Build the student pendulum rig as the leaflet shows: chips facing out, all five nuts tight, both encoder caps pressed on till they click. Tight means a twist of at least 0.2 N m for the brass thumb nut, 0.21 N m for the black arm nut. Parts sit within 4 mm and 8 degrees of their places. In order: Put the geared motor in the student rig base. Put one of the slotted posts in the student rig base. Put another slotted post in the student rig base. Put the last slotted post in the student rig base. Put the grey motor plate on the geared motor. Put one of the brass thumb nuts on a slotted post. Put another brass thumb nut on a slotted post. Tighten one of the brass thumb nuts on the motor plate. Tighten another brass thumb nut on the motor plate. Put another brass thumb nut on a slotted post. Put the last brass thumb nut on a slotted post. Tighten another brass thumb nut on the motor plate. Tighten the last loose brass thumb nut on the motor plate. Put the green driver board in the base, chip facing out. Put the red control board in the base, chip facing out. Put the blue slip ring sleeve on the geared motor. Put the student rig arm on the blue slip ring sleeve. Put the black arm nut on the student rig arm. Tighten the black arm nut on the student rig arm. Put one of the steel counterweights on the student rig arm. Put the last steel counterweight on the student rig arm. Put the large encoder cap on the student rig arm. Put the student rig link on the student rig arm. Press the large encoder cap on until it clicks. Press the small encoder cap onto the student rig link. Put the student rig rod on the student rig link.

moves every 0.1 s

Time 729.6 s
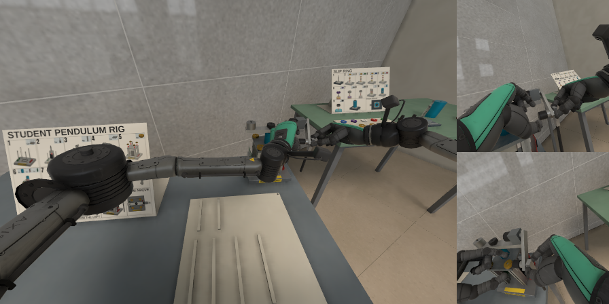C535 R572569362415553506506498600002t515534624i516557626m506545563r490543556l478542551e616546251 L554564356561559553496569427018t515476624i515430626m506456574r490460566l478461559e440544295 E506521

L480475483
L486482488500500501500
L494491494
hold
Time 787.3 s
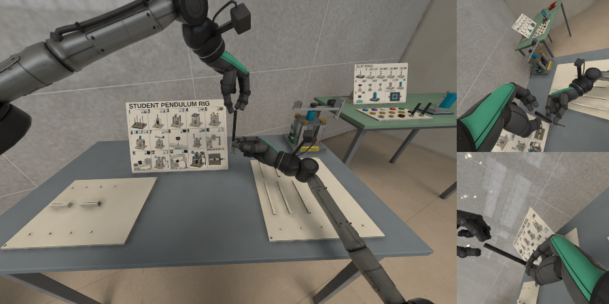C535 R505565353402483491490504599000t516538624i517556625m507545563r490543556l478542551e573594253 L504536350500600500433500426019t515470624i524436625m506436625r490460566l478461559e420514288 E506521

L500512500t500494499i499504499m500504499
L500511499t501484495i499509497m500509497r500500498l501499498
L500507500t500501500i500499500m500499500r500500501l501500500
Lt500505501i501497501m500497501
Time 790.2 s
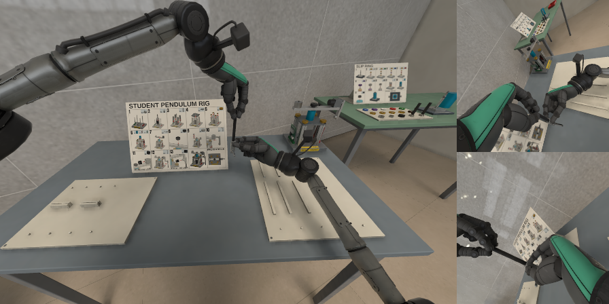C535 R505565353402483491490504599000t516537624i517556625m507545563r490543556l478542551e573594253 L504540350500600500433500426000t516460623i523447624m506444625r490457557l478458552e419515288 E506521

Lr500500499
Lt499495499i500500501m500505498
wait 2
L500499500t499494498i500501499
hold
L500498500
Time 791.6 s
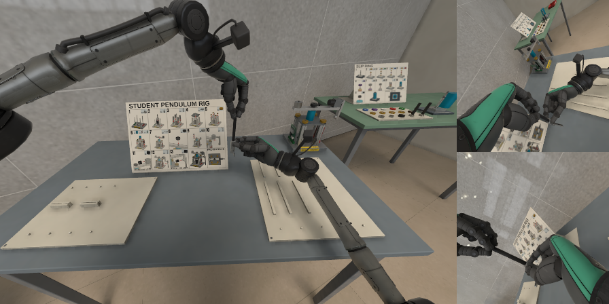C535 R505565353402483491490504599000t516537624i517557626m507545563r490543556l478542551e573594253 L504540350500600500433500426000t516460624i523447624m507443625r490457556l478458551e419515288 E506521

Rt500499500i500501500
R501500500t500501500i500499500 Li501500500m499506497
R507501500t501501499i500500499
R513501501t501500499i500500499
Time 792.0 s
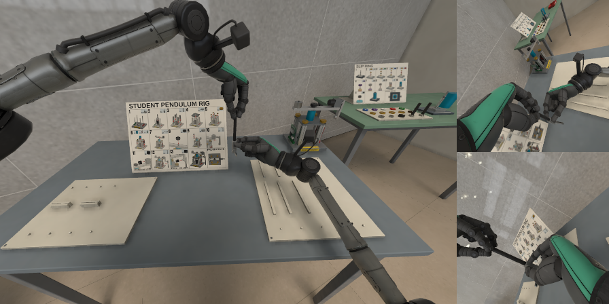C535 R507565353402483491490504599001t517535624i517558626m507545563r490543556l478542551e573594253 L504540350500600500433500426000t516460624i524447624m506444625r490457556l478458551e419515288 E506521

R517502501t500493499i499507499m500500502r500499502l500499501 Li499501500
R519503502t499487500i499513499m500499505r500497503l500498504
R518503502i498511500m500499504r500497504l501497504
R515502501t499495501i499505501m500499507r500499506l501499505
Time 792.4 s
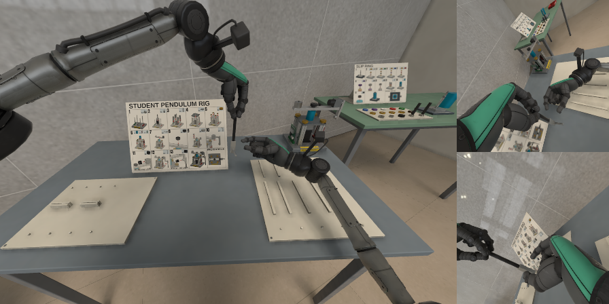C535 R514566354402483491490504599018t516524624i515570625m507544567r490540560l478539555e575594252 L504540350500600500433500426000t516460624i523447625m506444625r490457556l478458551e419515288 E506521

R510500500m500500506
Rm500500506r500499503l500500503 Lt498493498i500501499m500507497
R500500500m500500502r500500502
Rm500500502r500500502l500500502
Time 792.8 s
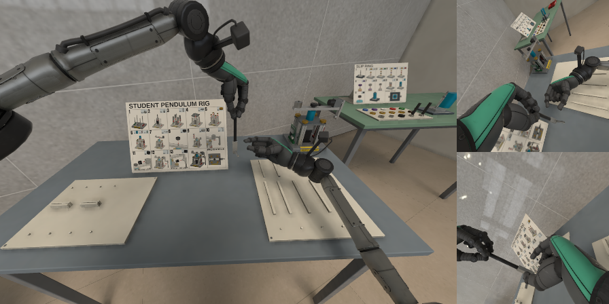C535 R516567354402483491490504599017t515524624i515570626m507543573r490540564l478539558e576594252 L504540350500600500433500426000t515460624i523447624m506444625r490457556l478458551e419515288 E506521

hold
hold
Lt498493497
hold
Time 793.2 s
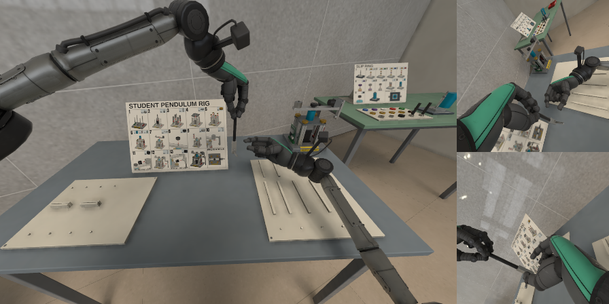C535 R516567354402483491490504599017t515524624i515570626m507543574r490540566l478539559e576594252 L504540350500600500433500426000t515460624i523447624m506444625r490457556l478458551e419515288 E506521

Lt498492497
hold
Lm500508496
hold
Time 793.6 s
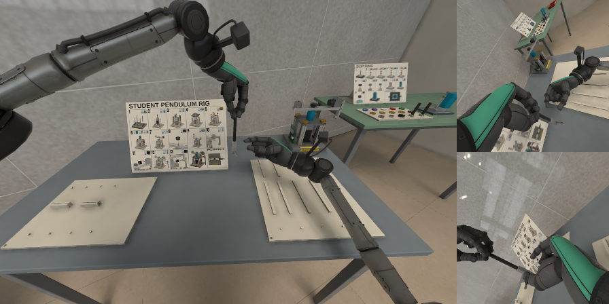C535 R516567354402483491490504599017t515524624i515570626m507543574r490540566l478539559e576594252 L504540350500600500433500426000t515460624i523447624m506444625r490457556l478458551e419515288 E506521

hold
Lt498491497
hold
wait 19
Lm499509496
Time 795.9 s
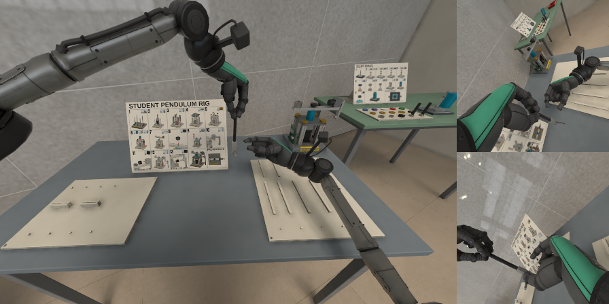C535 R516567354402483491490504599017t515524624i515570626m507543574r490540566l478539559e576594252 L504540350500600500433500426000t515460624i523447624m506444625r490457556l478458551e419515288 E506521

hold
hold
hold
hold
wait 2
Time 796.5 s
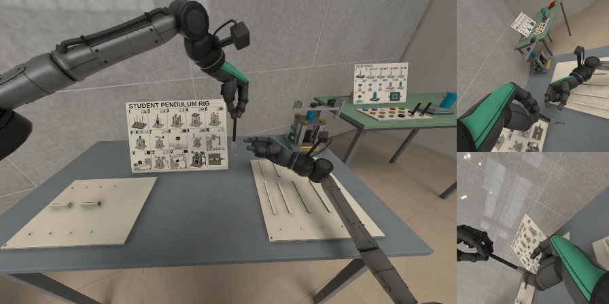C535 R516567354402483491490504599017t515524624i515570626m507543574r490540566l478539559e576594252 L504540350500600500433500426000t515460624i523447624m506444625r490457556l478458551e419515288 E506521

Li500500501
hold
hold
hold
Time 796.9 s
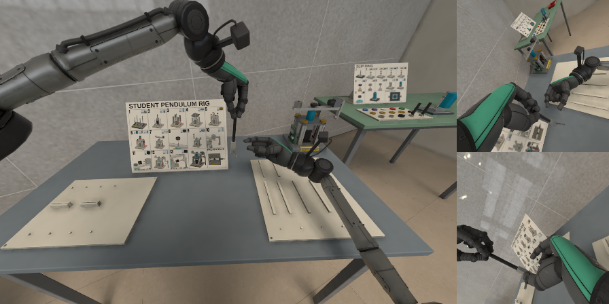C535 R516567354402483491490504599017t515524624i515570626m507543574r490540566l478539559e576594252 L504540350500600500433500426000t515460624i523447625m506444625r490457556l478458551e419515288 E506521

hold
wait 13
Lt497492497i500501499m500509495
hold
hold
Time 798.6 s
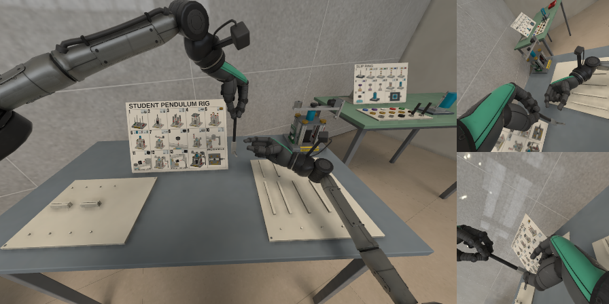C535 R516567354402483491490504599017t515524624i515570626m507543574r490540566l478539559e576594252 L504540350500600500433500426000t515460624i523447624m506444625r490457556l478458551e419515288 E506521

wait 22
Li500499500
hold
hold
hold
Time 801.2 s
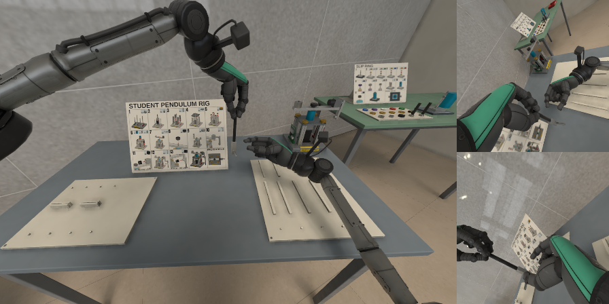C535 R516567354402483491490504599017t515524624i515570626m507543574r490540566l478539559e576594252 L504540350500600500433500426000t515460624i523446624m506444625r490457556l478458551e419515288 E506521

hold
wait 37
R508496490500500501500
R516493480500499503500
R522490472501498504500
